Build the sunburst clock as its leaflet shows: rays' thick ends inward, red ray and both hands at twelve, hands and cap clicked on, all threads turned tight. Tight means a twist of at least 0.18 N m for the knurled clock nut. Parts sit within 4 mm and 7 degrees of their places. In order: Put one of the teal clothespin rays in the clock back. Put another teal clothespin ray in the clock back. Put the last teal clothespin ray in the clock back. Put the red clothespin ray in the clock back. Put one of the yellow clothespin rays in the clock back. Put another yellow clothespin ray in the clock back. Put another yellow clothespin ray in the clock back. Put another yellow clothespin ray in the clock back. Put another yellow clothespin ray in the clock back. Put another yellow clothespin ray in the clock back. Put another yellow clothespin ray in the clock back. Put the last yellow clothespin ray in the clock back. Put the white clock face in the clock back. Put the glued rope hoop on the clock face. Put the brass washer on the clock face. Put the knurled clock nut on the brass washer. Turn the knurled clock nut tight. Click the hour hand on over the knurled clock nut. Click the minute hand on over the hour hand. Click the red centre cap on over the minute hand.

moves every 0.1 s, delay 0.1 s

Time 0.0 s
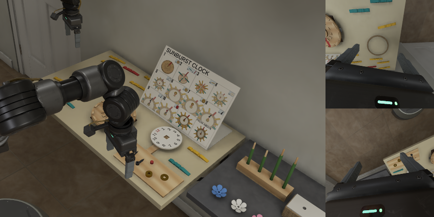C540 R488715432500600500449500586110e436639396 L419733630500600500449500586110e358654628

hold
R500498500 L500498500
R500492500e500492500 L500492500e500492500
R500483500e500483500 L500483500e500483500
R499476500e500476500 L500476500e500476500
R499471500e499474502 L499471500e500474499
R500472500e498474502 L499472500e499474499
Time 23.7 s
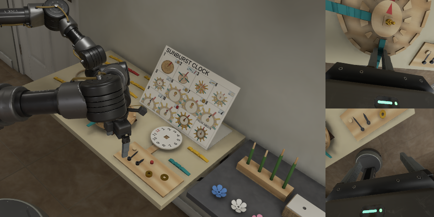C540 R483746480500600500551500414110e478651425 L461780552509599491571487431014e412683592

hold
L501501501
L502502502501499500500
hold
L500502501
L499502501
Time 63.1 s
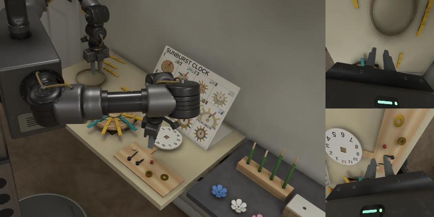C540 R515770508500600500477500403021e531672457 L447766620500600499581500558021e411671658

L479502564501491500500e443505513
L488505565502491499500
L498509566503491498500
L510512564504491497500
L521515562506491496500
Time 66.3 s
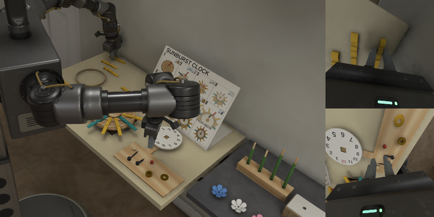C540 R515770508500600500477500403021e531672457 L463791692511598516554481582021e408689660

L495502494492500505500
L495502493492500506500
L495501493492500506500
L495500493492500505500
L497500496495500503500
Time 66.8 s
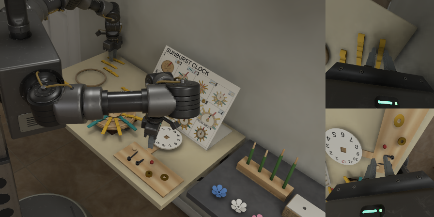C540 R515771508500600500477500403021e531672457 L461792689502600503555496583021e414690658

L499500498
hold
L500499500500500500486
hold
hold
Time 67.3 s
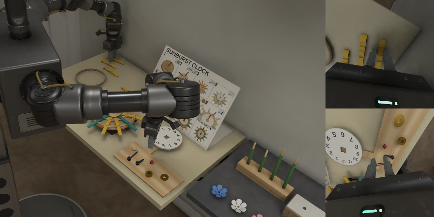C540 R515771508500600500477500403021e531672457 L460791689500600500555500583015e416691657

hold
hold
hold
L495488493500505500500
L489477484500512500500
L478474469500523500500
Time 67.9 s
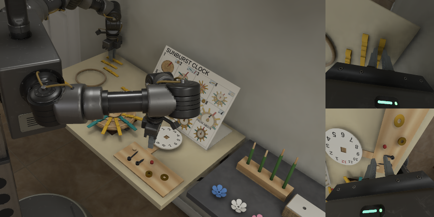C540 R516771508500600500477500403021e531672457 L459789687500600500559500581013e415690657

L467479456500533500500
L462483448500539500500
L462485444499541501500
L467487441499543501500e465497506
L473489439500544501500e477503503
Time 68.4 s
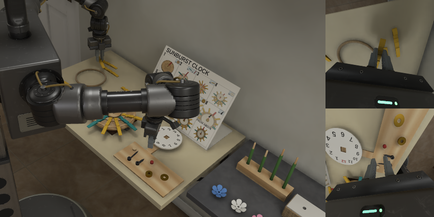C540 R515770508500600500477500403021e531672457 L444779664500600501594499534013e393679663

L482491436501545501500e495501501
L490493433501546501500e516496498
L501495432502546501500
L509498432502544501500
L514500433502543502500
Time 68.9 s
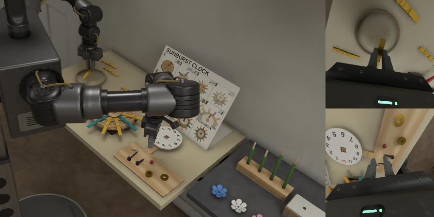C540 R515770508500600500477500403021e531672457 L439775632501600504591500459013e394678663

L516500433503542502500e578496472
L517500434503542502500e584495460
L517500434503542502500e583497450
L517499434503542503500e578500442
L516499434503541503500e572500434
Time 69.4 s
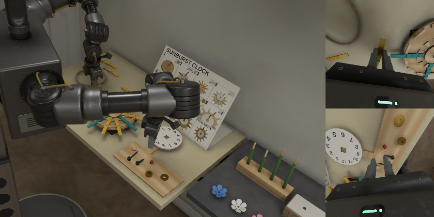C540 R515771508500600500477500403021e531672457 L448775599502600508540507409013e432677648

L516500435503540503500e566491425
L515504440503538503500e554493425
L512510456502529502500e534505446
L507516473501518501500
L503513489
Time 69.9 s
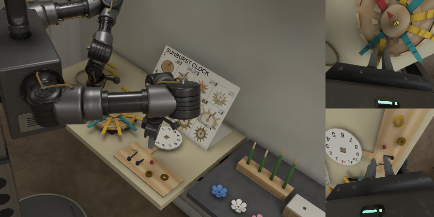C540 R516771508500600500477500403021e531672457 L456778572503599512481512403013e462676616

L501506498500503500500
L500501500
hold
hold
hold
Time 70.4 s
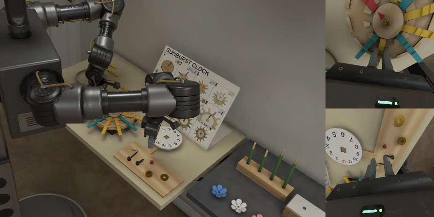C540 R515771508500600500477500403021e531672457 L456780570503599512476512404013e464680612

hold
hold
hold
L500499500500499500500
L500500501
L500501501
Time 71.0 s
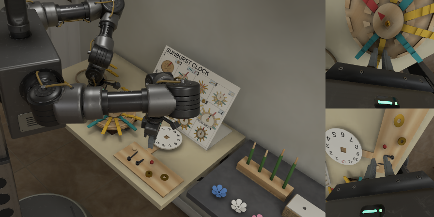C540 R515771508500600500477500403021e531672457 L456780570503599512477512403013e464680612

L500503501
L500503500
L500503499
hold
L499501498
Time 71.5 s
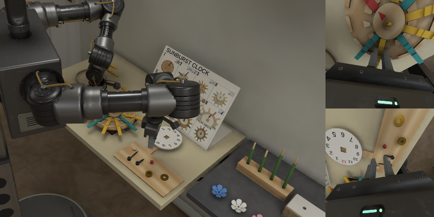C540 R515771508500600500477500403021e531672457 L456781570503599512477512403013e464681613

L499502499497500501500
L499502499493500502500
L500502501491500503500
L500502501492500502500
L500502501495500501500
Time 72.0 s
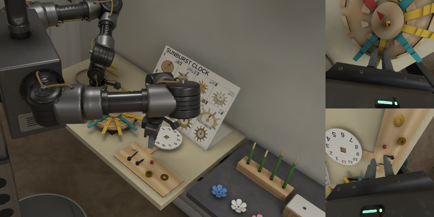C540 R515771508500600500477500403021e531672457 L456782570501600505477505403013e460682619

hold
L500500500
hold
hold
hold
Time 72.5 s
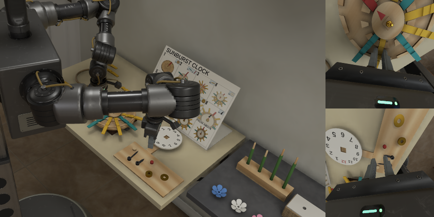C540 R515771508500600500477500403021e531672457 L456782570500600500477500403013e458683623

hold
L500500501
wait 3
L500500501500500500510
L500500500500500500508
hold
hold
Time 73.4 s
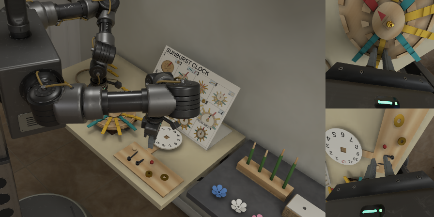C540 R515771508500600500477500403021e531672457 L456782571500600500477500403023e457683623

L499497500
L499492500
L503486504500501500500
L509482512500504500500
L518484525500508500500
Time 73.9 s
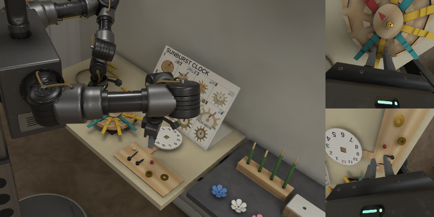C540 R515771508500600500477500403021e531672457 L457779571500600500476500403021e457681624

L528491540500512500500
L535497550500515500504e473490531
L537500554500517500500e475490527
L537501555500518500500
L535503554500518500500
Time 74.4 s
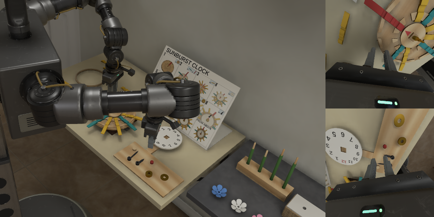C540 R515770508500600500477500403021e531672457 L471776593500600500454500411025e446674636

L531509555500517500500
L526515555500517499500
L518520546500514499500
L510523531500509499500
L504520516501504500500
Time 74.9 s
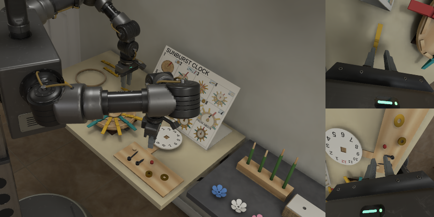C540 R515771508500600500477500403021e531672457 L484782618500600499432499426025e440676642

L502511505501502500500
hold
hold
L499500500
hold
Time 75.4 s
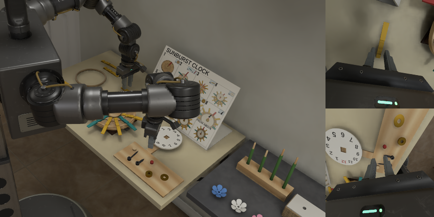C540 R515771508500600500477500403021e531672457 L484786621500600500430500428025e440680642

hold
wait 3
L500506500500499500500
L500513499500498500500
L499515499
L500511500
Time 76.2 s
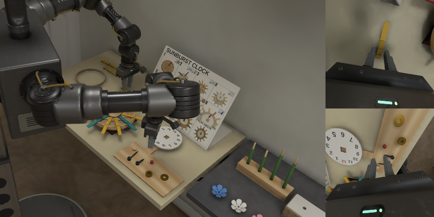C540 R515771508500600500477500403021e531672457 L484788621500600500431500427025e441681642

L500505500
hold
L500501500
L500501500500500500482
hold
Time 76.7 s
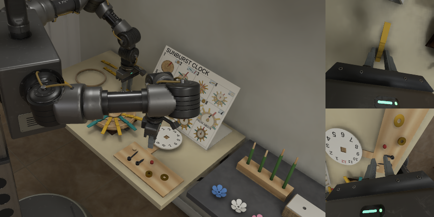C540 R515771508500600500477500403021e531672457 L484791621500600500432500427025e441684642

hold
hold
hold
hold
L500485500
L500470498500499499500e496475503
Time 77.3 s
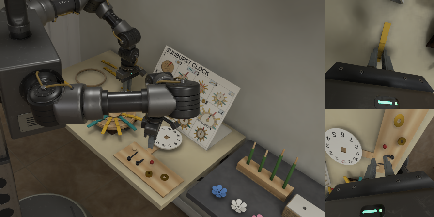C540 R515771508500600500477500403021e531672457 L484791621500600500432500427014e441684642

L501460489499494499500e496471502
L502461476498486500500
L504474457497474501500
L507488441496465501500
L508498432495460501500
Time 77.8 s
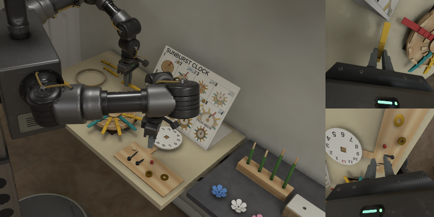C540 R515770508500600500477500403021e531672457 L486775609501600497452498412014e441674641

L508500430494458501500
L508501431494458501500e525515473
L506503436494462502500e524515472
L505510452496472502500
L504516470497483501500
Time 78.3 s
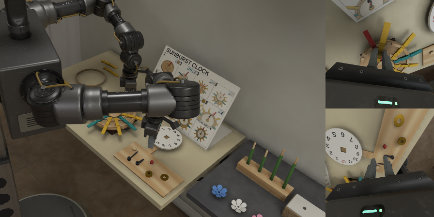C540 R515770508500600500477500403021e531672457 L490776576503599489517489402014e453681629

L502514487499492500500
L500506496
L500500500500499500500
L499500500
hold
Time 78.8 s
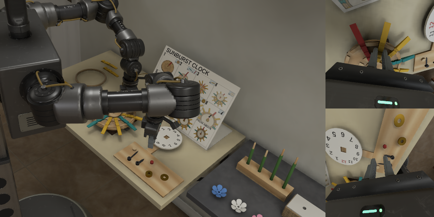C540 R515771508500600500477500403021e531672457 L491780571503599488528488405014e457686624

hold
hold
L499501500
L499502499
L499503499
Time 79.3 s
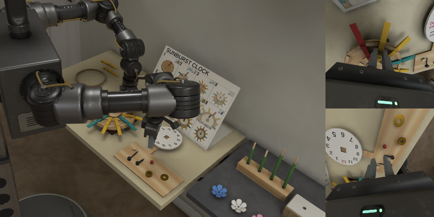C540 R515771508500600500477500403021e531672457 L491781571503599488528488405014e457686624

L500502500
L500502501
L499501502
L499501501503500501500
L500502500506500502500
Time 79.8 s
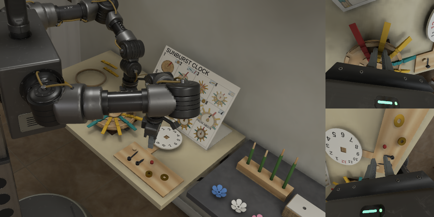C540 R515771508500600500477500403021e531672457 L491782571503599489528488405014e457687624

L500502499508500502500
L500502499508500502500
L500501500506500501500
hold
hold
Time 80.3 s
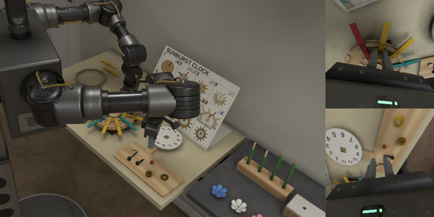C540 R515771508500600500477500403021e531672457 L491783571500600500528500404014e461686617

L500500500500500500510
L500500500500500500508
hold
hold
L500499500
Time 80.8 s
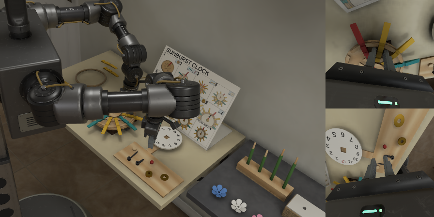C540 R515771508500600500477500403021e531672457 L491783571500600500528500404022e462686617

L500494500
L499489501500501500500
L497483508500503500500
L493482519500506500500
L488486536500511500500
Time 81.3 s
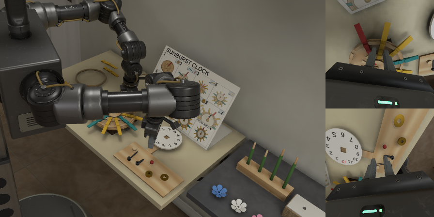C540 R515771508500600500477500403021e531672457 L490778573500600500526500403022e461683618

L483494550500516500500
L480499559500519501500e467489543
L480500560500519500503e464490541
L479500560500519500500e462491538
L480500559500519500500
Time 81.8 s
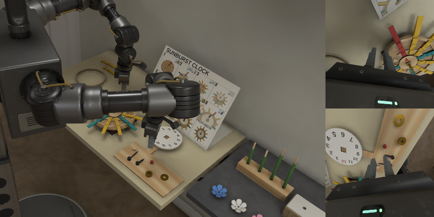C540 R515771508500600500477500403021e531672457 L481775598500600500498500400023e447677636

L479500560500519500500
L480499560500519500500
L479500561500520500500
L480500560500520500500
L480500560500519500500
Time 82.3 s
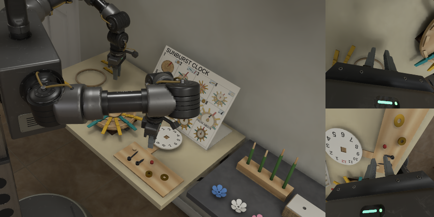C540 R515770508500600500477500403021e531672457 L470775628500600499465500406025e426675652

L480500560501519500503
L480501559501519500500
L481503556501518500500
L485512544500515500500e482512507
L490521530500511500500e489521505
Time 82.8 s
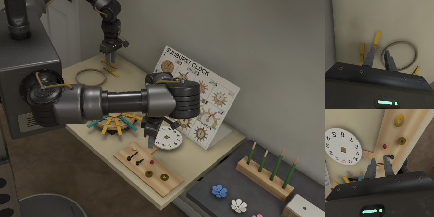C540 R515770508500600500477500403021e531672457 L460776657500600500438500422028e409674659

L494525516e496522502
L498523506
L500515501
hold
hold
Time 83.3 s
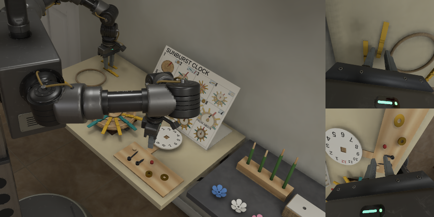C540 R515771508500600500477500403021e531672457 L458786663500600499432500426028e407682660

hold
hold
L499506499
L499513499500499500500
L499514499
L500511500
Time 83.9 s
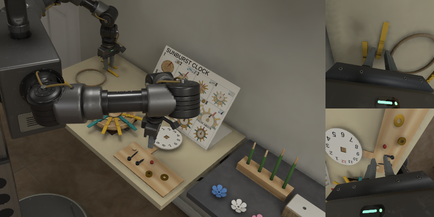C540 R515771508500600500477500403021e531672457 L458788662500600500433500426028e407684660

L500506500
hold
hold
L500500500500499500480
L500500500
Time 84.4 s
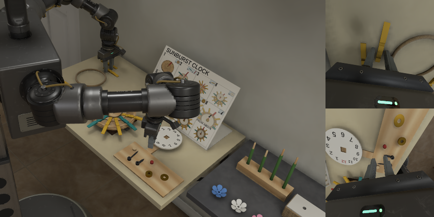C540 R515771508500600500477500403021e531672457 L458791662500600500433500426028e408686660

hold
hold
hold
hold
L500486500
L500472499
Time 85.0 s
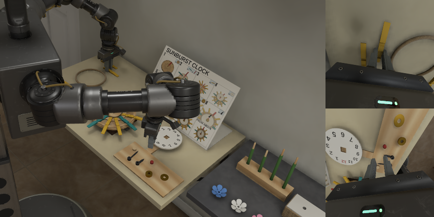C540 R515771508500600500477500403021e531672457 L457791662500600500434500425014e408686660

L502462492500495500500
L503462482500487500500
L508473465500474499500
L512487450499463498500
L514497440498456498500e519504493
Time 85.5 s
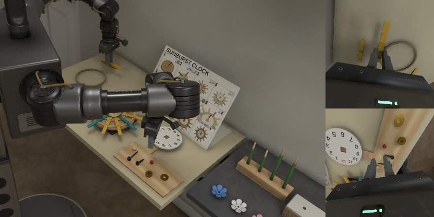C540 R515770508500600500477500403021e531672457 L460776653502600500454501411014e405678661

L515499438497454498500e524505492
L515499438497454498500e528506489
Re500499500 L514500438496454498500e531508487
L513501438496453498500
L514500439496453498500
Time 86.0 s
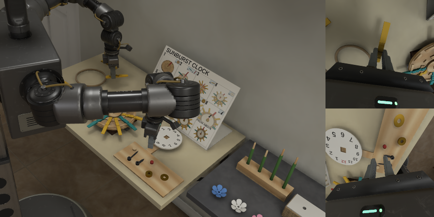C540 R515771508500600500477500403021e531672457 L468775623506600499530497405014e417681657

L514500439496454498500
L514500439495454499500
L514501440494455499500e542508468
L514503444495459499500e542499466
L510511458496469499500e533501470
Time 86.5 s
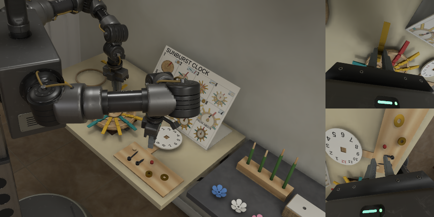C540 R515771508500600500477500403021e531672458 L475776593510599497588490453014e437686645

L506516476497482499500
L503513490498491500500
hold
hold
hold
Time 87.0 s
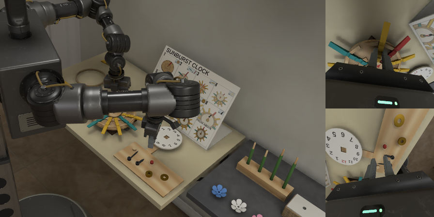C540 R515770508500600500477500403021e531672457 L478781584511599497596488476014e446688636

hold
L500500500
hold
hold
L500501499501500499500
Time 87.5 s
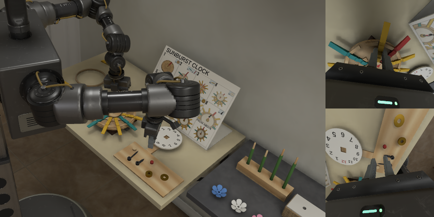C540 R515771508500600500477500403021e531672457 L478781584511599497596488475014e446688637

L500502499
L499502499
L499502500
L498502500
L498502500500500501500
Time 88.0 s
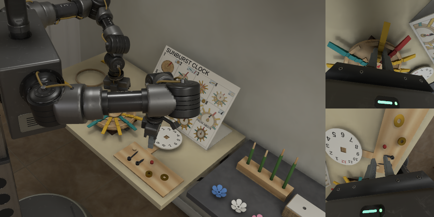C540 R515771508500600500477500403021e531672457 L478781583512599497596487475014e447689636

L498502500501500503500
L500502500502500506500
L500502500503500508500
L500502500503500508500
L500501500502500506500
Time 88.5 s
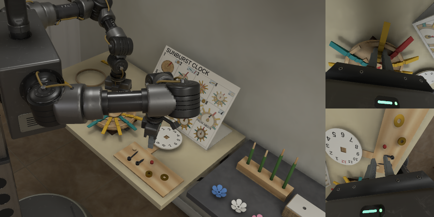C540 R515771508500600500477500403021e531672457 L478783583504600500597496475014e449689633

hold
L500500500500500500500
hold
hold
L500500500500500500510
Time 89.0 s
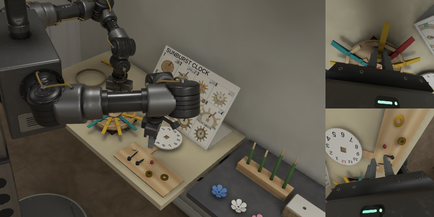C540 R515771508500600500477500403021e531672457 L478783583501600501597500475014e451689631

L500500500500500500508
hold
hold
L500497500
L500492500e501488500
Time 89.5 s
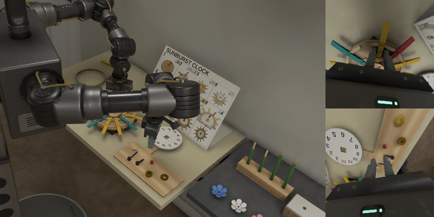C540 R515771508500600500477500403021e531672457 L478783583500600501597500475022e451689631

Re500502500 L496486503500498500500e500478502
Re500502501 L487481508500494500500e493475509
Re500502500 L473483517500488500500e482482521
Re500500500 L457490528500481500500e469493533
Re500498500 L447497535500476500500e459499539
